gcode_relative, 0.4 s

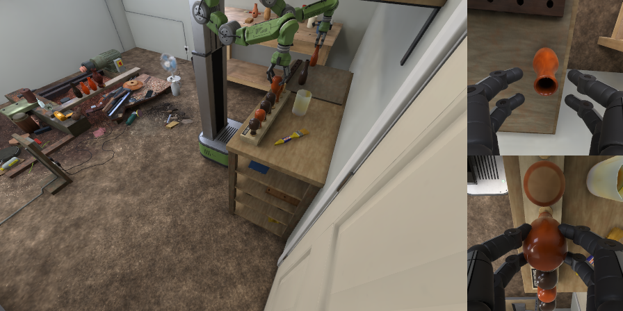R 454 -218 1004, 0 0 -100, 100 1 0, 28, tips 19 -22 146, 18 22 146, -18 24 146, -18 -23 146. L 517 538 975, 1 0 -100, -7 100 0, 53, tips 18 34 146, 18 -35 147, -18 -35 146, -18 35 146. Base. Camera 721 -1198 1514, -31 59 -75, 88 48 1

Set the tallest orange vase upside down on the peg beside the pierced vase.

T1 G91 G1 X0.0 Y-0.5 Z-34.8 A-0.4 B0.3 C-0.1 S13.3
T2 G91 G1 X0.3 Y0.2 Z-57.7 A0.0 B0.0 C0.0 S47.3
T2 M100 (thumb) 0.0 -3.0 0.0
T2 M100 (index) 0.0 3.7 0.0
T2 M100 (middle) 0.0 3.8 0.0
T2 M100 (ring) 0.0 -3.2 0.0
